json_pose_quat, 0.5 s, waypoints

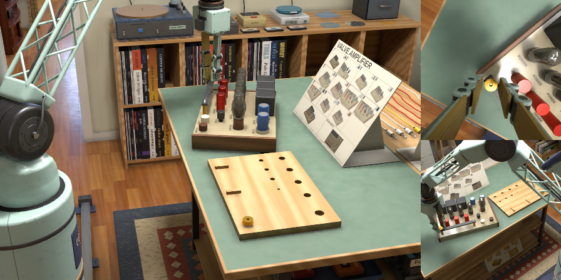R 648 581 127, 0 0 -100, 41 -91 0, 34. Camera 233 -1270 809, 19 87 -45, 98 -22 0
{"arm": {"position": [0.648, 0.581, 0.127], "rotation": [0.002, 0.978, 0.209, -0.001], "gripper": 0.034}}

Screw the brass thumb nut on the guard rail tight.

{"arm": {"rotation": [0.001, 0.820, 0.572, -0.001]}}
